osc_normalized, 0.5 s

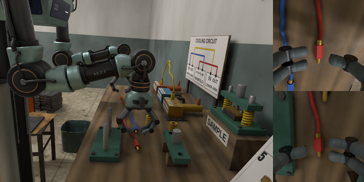R 410 -231 43, 0 0 -100, 100 8 0, 31, tips 0 -25 130, 12 23 131, -12 23 130. L 373 242 44, 0 0 -100, -100 -8 0, 30, tips 0 24 130, 12 -23 131, -12 -23 131. Base. Camera 334 -788 339, 11 96 -26, 99 -10 7

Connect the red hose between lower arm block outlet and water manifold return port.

[0.004, -0.016, -0.222, -0.021, 0.172, 0.000, 0.76, 0.000, 0.029, -0.015, 0.000, -0.032, -0.018, 0.000, -0.030, -0.011, -0.003, -0.012, -0.215, 0.000, 0.000, 0.000, 0.52, 0.000, 0.000, 0.000, 0.000, 0.000, 0.000, 0.000, 0.000, 0.000, 0.000, 0.000, 0.000]
